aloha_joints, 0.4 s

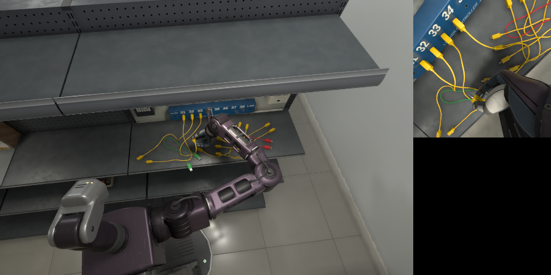R joints 59 86 -59 110 104 -72 120, 422 -296 1169, 22 84 -49, 3 -51 -86, 9, tips 13 27 105, 18 49 106, 3 49 106, -10 46 102, -23 43 92. Torso joints 837. Base. Camera -52 -219 2001, 48 -13 -87, -28 -96 -1
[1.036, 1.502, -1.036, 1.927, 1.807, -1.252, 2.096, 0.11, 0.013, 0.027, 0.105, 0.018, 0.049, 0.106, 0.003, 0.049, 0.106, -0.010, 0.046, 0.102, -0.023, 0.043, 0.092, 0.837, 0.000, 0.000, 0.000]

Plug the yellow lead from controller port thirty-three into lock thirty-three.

[1.049, 1.418, -0.996, 1.829, 1.940, -1.185, 1.974, 0.00, 0.014, 0.044, 0.099, 0.017, 0.038, 0.102, 0.003, 0.044, 0.103, -0.011, 0.044, 0.102, -0.023, 0.043, 0.092, 0.837, 0.000, 0.000, 0.000]
